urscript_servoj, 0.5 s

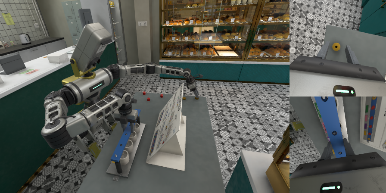R joints 96 33 -87 110 -83 94 -29, 390 -91 979, 0 0 -100, 96 28 0, 35. L joints 79 56 -82 44 -94 56 2, 601 567 897, 47 12 -88, 25 -97 0, 51. Torso joints 385. Base. Camera 783 -521 1529, -46 72 -52, 86 51 -6
servoj([1.6729, 0.5718, -1.5210, 1.9240, -1.4571, 1.6427, -0.4991]) # right
rq_move(173) # right
servoj([1.3773, 0.9828, -1.4261, 0.7632, -1.6455, 0.9776, 0.0358]) # left
rq_move(137) # left
set_torso([0.385])
set_base([0.000, 0.000, 0.0000])

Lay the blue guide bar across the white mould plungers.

servoj([1.6615, 0.5736, -1.5282, 1.9283, -1.4708, 1.6330, -0.4981]) # right
rq_move(207) # right
set_base([0.000, 0.000, -0.0002])
